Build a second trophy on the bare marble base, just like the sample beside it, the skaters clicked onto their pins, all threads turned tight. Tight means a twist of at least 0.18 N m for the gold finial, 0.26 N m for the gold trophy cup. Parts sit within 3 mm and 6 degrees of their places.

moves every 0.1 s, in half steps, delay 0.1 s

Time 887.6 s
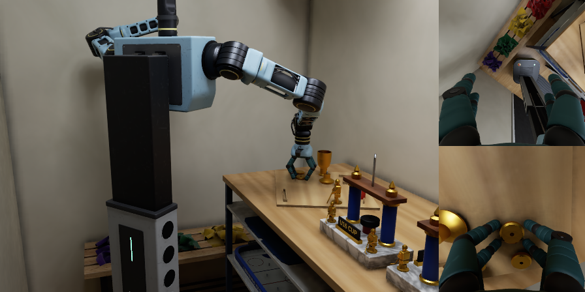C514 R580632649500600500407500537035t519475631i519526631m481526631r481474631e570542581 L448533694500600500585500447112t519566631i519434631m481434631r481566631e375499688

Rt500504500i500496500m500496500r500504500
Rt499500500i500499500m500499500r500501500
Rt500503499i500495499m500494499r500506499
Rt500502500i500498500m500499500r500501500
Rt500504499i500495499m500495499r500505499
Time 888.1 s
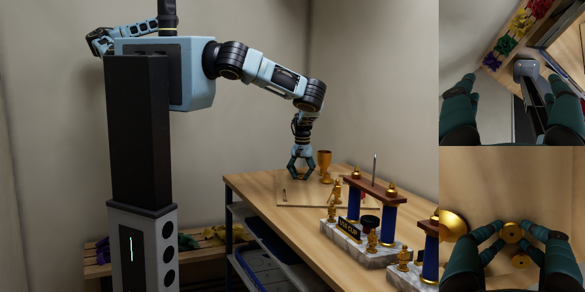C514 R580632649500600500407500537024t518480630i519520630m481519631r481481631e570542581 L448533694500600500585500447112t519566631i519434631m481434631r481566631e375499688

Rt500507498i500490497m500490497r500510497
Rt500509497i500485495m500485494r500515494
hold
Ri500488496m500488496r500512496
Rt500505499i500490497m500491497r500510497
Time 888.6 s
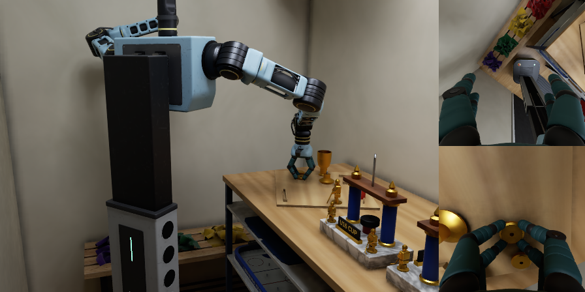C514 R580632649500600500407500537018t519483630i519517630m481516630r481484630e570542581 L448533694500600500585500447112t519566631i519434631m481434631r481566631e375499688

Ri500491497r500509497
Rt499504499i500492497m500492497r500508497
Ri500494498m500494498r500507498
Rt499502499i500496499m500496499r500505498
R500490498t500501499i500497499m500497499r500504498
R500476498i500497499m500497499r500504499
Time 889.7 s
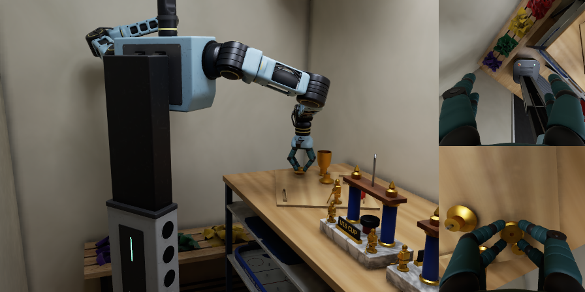C514 R580618648501600501407500538018t519483630i519517630m481516630r481484630e574536574 L448533695500600500585500447112t519566631i519434631m481434631r481566631e375499688

R514378399498524502500t500505498i500492497m500492497r500509497
R519376372498532502500t500504499i500493498m500493498r500508498
R521378351498538502500t499503499i500494498m500494498r500507498
R522376338498540500500
R523376334498542500500m500494498r500506498
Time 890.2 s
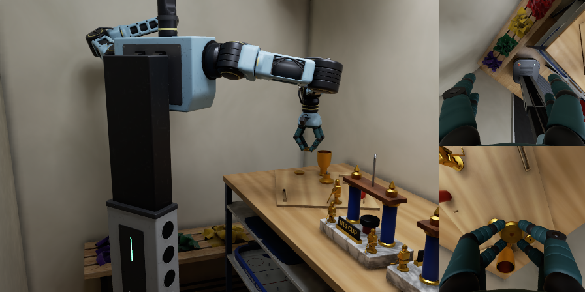C514 R584593626501600501417500555019t519483630i519517630m481516630r481483630e574521547 L448533694500600500585500447112t519566631i519434631m481434631r481566631e375499688

R523376332498542500500t500503499i501495498m501495498
R521380332498542502500
R521394332498542502500e403446375
R521418332498542502500
R521446332498542502500t499504499i501493498m501493498r501508497
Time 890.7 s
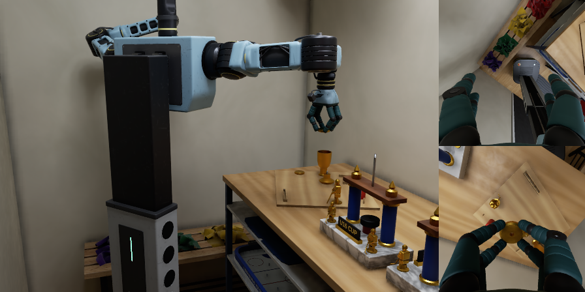C514 R589568592501600501436500577019t519482630i519518630m481517630r481483630e557507519 L448533694500600500585500447112t519566631i519434631m481434631r481566631e375499688

R523472332498544502500r501508497
R523488334498544500500i501492498m501492498e400480439
R523496334498544500500i501492498r501508497e406484452
R523498332498542500500r501508497e415488462
R523498330498542500500i501493498m501493498r501507498e425492470
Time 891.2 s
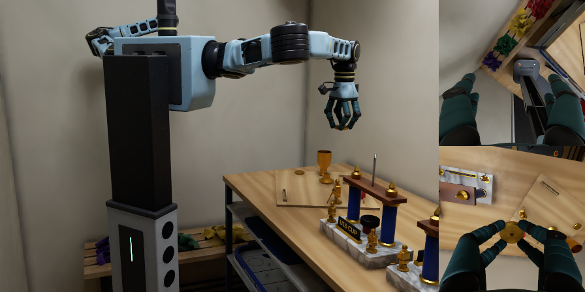C514 R594564558501600501463499593019t519483630i519517630m481517630r481483630e536503505 L448533694500600500585500447112t519566631i519434631m481434631r481566631e375499688

R523498330498542500500t500503499i501494498m501494498r501506498e436494478
R523498332498542500500i501495498m501495498r501505498e452496485
R521500343498540500500t500502499i501496498m501496498r501505498e465496491
R518500360498536498500i501496499m501496499e478500494
R514508387498528498500m501496498r501506498e489504496
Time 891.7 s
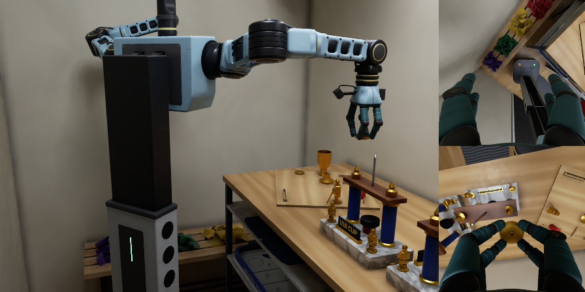C514 R599564525500600501491499600019t519482630i519518630m481517630r481483630e525502502 L448533694500600500585500447112t519566631i519434631m481434631r481566631e375499688

R510516418498520498500t499505499i501492498m501492498r501509497
R506518450498512500500t499507498i501488496m501489496r501512496
R503512475i501488496m501488496r501512496
R500506490t500506498i501490496m501490496r501510496
R497500496498502498500t500504499i501492497m501492497r501508497
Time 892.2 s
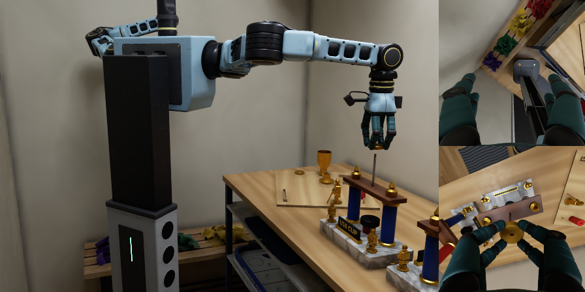C514 R601566511500600500502500600018t519483630i519517630m481516630r481484630e525503502 L448533694500600500585500447112t519566631i519434631m481434631r481566631e375499688

Rt500503499i501493498m501494498r501507498
Ri501494498m501495498r501506498
R498498500i501495498m501495498r501506498
R498500500t499503499i501495498m501495498r501506498
R498504500i501494498m501495498r501506498
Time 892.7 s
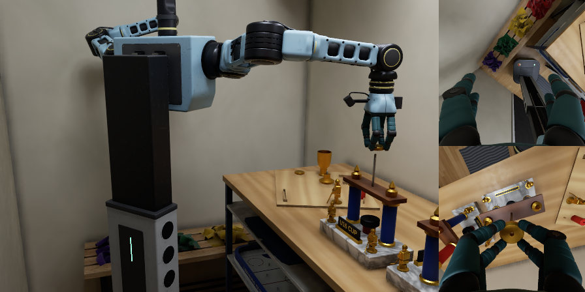C514 R601566511500600499503501600019t519483630i519518630m481517630r481483630e525503502 L448533694500600500585500447112t519566631i519434631m481434631r481566631e375499688

R496510499i501493498m501494498r501507498
R494516499t500504499i501493498m501493498r501508497
R493520497i501492498m501492498r501508497
R495518497502498500500i501492498m501492498r501508497
R498514498i501492498m501493498r501508498
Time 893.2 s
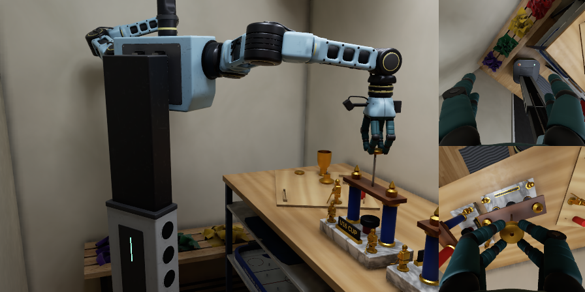C514 R600569511500600499503501600019t519483630i519518630m481517630r481483630e525503502 L448533694500600500585500447112t519566631i519434631m481434631r481566631e375499688

R498508498i501493498m501494498r501507498
Rt499503499i501494498m501495498r501506498
Rt499502499i501495498m501496499r501505498
Ri501496498m501497499r501504498
Rt500502500i501497499m501497499r501504499
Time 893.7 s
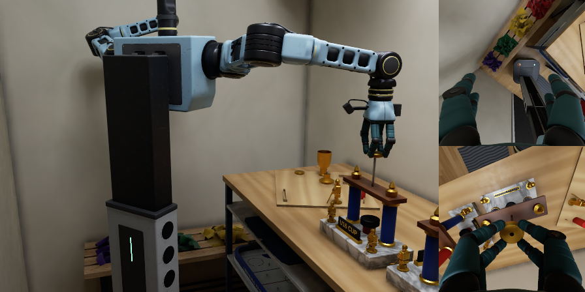C514 R600571511500600500502500600019t518482630i519518630m481517630r481483630e525504501 L448533694500600500585500447112t519566631i519434631m481434631r481566631e375499688

Rt500503499i501495498m501495498r501506498
R498500500t500506499i501491497m501491497r501510497
Ri501491497m501491497r501510497
R496500503t499505498i501492497m501492497r501509497
R495500503t499503499i501493498m501494498r501506498
Rt499501499i501496499m501497499r501504499
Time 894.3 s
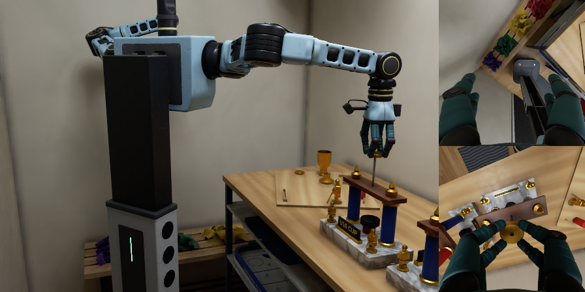C514 R600571511500600500502500600019t519483630i519517630m481517630r481484630e525504501 L448533694500600500585500447112t519566631i519434631m481434631r481566631e375499688

Ri501497499m501498499r501503499
R496498501t500502499i501496499m501496499r501505498
Rt500504499i501494498m501494498r501508497
Rt500507498i501490497m501490497r501512496
Rt500508498i501488496m501489496r501513495
Ri501489496m501489496r501513495
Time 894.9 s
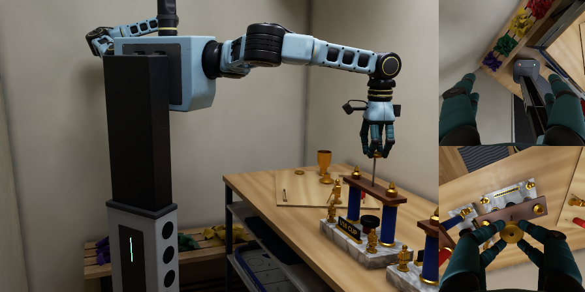C514 R600571511500600500502500600018t519483630i519517630m481516630r481483630e525504501 L448533694500600500585500447112t519566631i519434631m481434631r481566631e375499688

R498500500t499506498i501491497m501491497r501510496
R498504500t499504499i501493498m501493498r501508497
R498506500t499503499i501494498m501495499r501507498
R496506501i501495498m501496499r501506498
Rt500502499i501496498m501496498r501505498
R496502499i501496499m501497499r501504499
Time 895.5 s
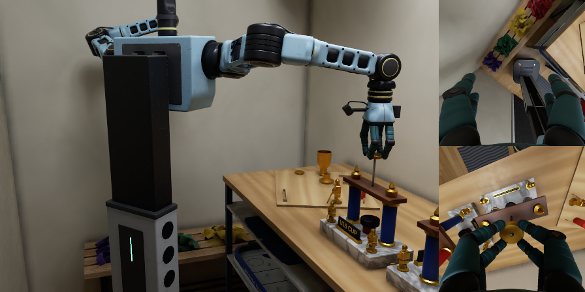C514 R600572511501600500502500600019t518482630i519517630m481517630r481483630e525504501 L448533694500600500585500447112t519566631i519434631m481434631r481566631e375499688

Ri501496498m501496498r501505498
R497504496t499505499i501492498m501493498r501509497
R498504498t499507498i501489496m501489496r501513495
R498504500i501488496m501488496r501513495
R498508500i501488496m501488496r501512496
R498514500i501489496m501489496r501511496
R496528501i501490497m501491497r501510497e504512499
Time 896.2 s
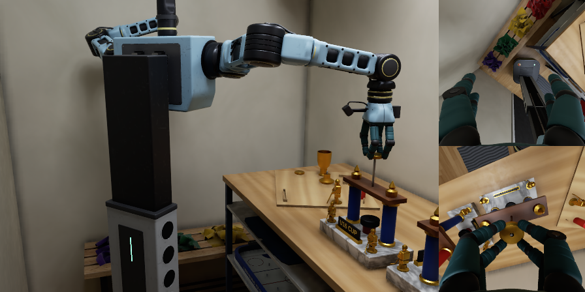C514 R600572511501600500502500600018t518483630i519517630m481516630r481484630e525504501 L448533694500600500585500447112t519566631i519434631m481434631r481566631e375499688

R498546498t500505498i501491497m501491497r501510497e506520499
R498554500i501491497m501492497r501510497
R496558501i501491497m501492498r501509497
R496560501t499505499i501492497m501492498r501509497
R496560501i501491496m501491497r501510496
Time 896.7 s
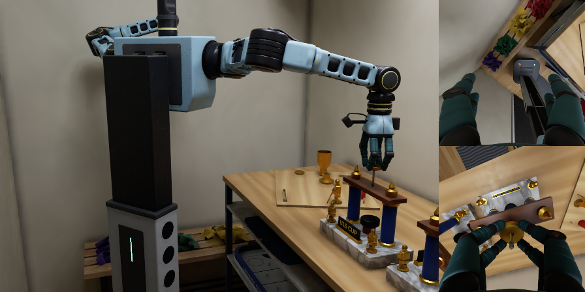C514 R600581511500600500502500600018t519483630i519517630m481516630r481483630e526507501 L448533694500600500585500447112t519566631i519434631m481434631r481566631e375499688

R498554500t499506498i501490496m501491496r501511496
R498544500t500505498i501492497m501492497r501509497
R496528501i501493498m501493498r501508497
R496514501t500504499i501493498m501493498r501508497
Rt499505498i501491497m501492497r501510496
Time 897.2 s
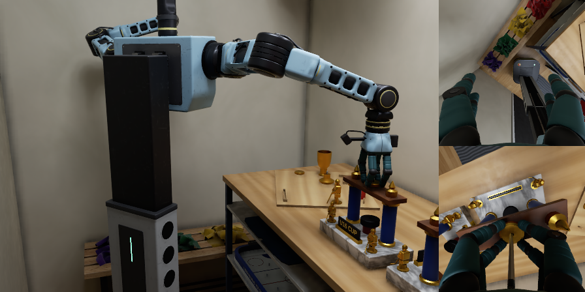C514 R600592511500600500502500600018t519483630i519517630m481516630r481483630e529510502 L448533694500600500585500447112t519566631i519434631m481434631r481566631e375499688

Ri501490497m501491497r501510496
Rt499506498i501490497m502491497r501510496
Ri501489496m502490496r501512496
Rt500505499i501492497m501492497r501509497
Rt500502499i500497499m500497499r500503499
Rt500499500i500501500m500501500r500499500
Rt500497500i500503500m500503500r500497500
Rt500496500i500504500m500504500r500496500
hold
Ri500503500m500503500
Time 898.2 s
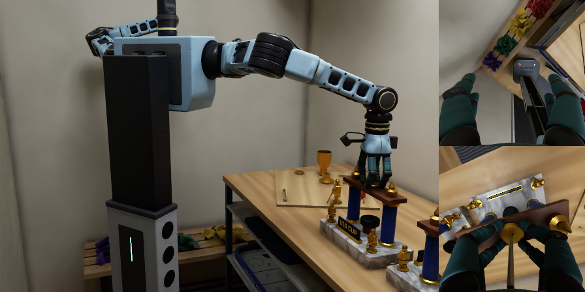C514 R600592511501600500502500600024t519480629i519520630m481519630r481481630e529510502 L448533694500600500585500447112t519566631i519434631m481434631r481566631e375499688

Rt500498500r500498500
R498498498i500502500m500502500
R498486498e498504498
R498470498r500498501e491496498
R498440500t500500501i500501501m500502501r500498501e485486497
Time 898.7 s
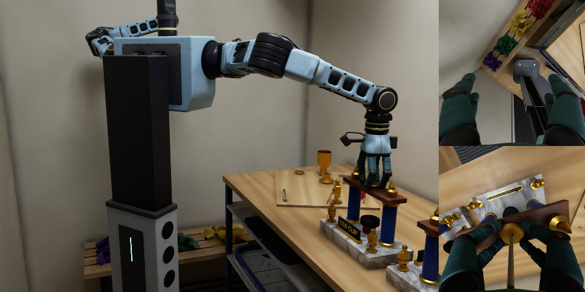C514 R600592511500600500502500600028t519477629i519522630m481521630r481479630e528510502 L448533694500600500585500447112t519566631i519434631m481434631r481566631e375499688

R498416502t500499501i500502501m500503501r500498501e487476498
R501396514500498500500t500498501r500498501e490472500
R506390531500494500500m500501501r500499501e496470503
R512394557500486500500t500502500i500496499m500495499r500505499e514474507
R519408582500480502500i500498500m500498500r500502500e531480512
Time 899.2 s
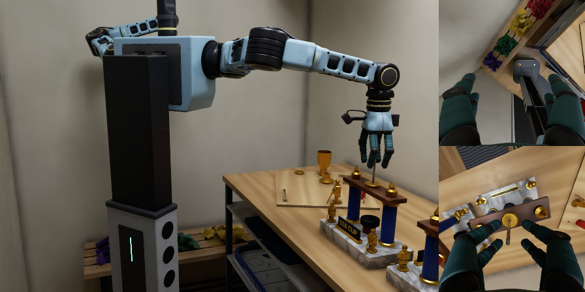C514 R601573514501600500501500600032t519476631i519524630m481524631r481476631e526504502 L448533694500600500585500447112t519566631i519434631m481434631r481566631e375499688

R529446611500474502500i500495500m500495499r500506499e551490518
R535488632500468502500t500499501i500502501m500501501r500499501e568498525
R538538645500466500500t500503500i500495499m500494499r500506499e584510534
R537572650500464500500t500500501i500502501m500502501r500498501e594524542
R537598650500464500500r500498500
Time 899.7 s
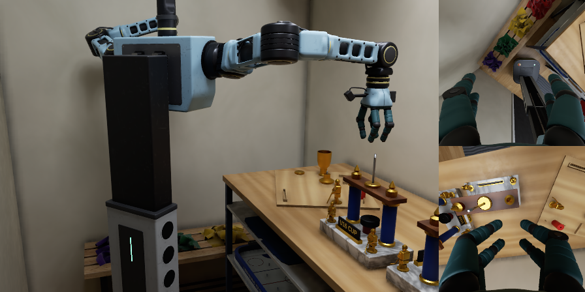C514 R606566535500600499483500599027t519478631i519521631m481520631r481480631e536503506 L448533694500600500585500447112t519566631i519434631m481434631r481566631e375499688

R537606650502464500500t500499500
R537612650502464498500
R537612652502464498500
R537614650502464498500
R533612644502466498500
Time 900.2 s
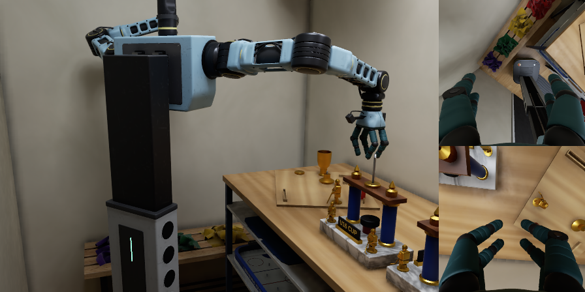C514 R616590569499600499456500590028t519478631i519522631m481522631r481478631e563512525 L448533694500600500585500447112t519566631i519434631m481434631r481566631e375499688

R530610629502470498500
R524600607502474498500
R518580578502480498500
R510556551502486498500
R505530525
